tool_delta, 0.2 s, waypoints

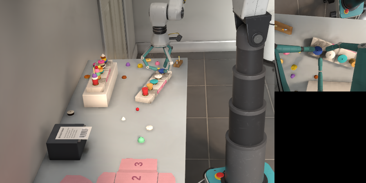R 40 942 1821, 0 100 0, -54 0 -84, 39, tips 0 -26 167, 22 13 167, -22 13 168. Base. Camera 964, -4 49 87, 100 8 0

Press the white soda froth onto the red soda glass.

R521551485500500501496t500501500i498499500m502499499 B500500500
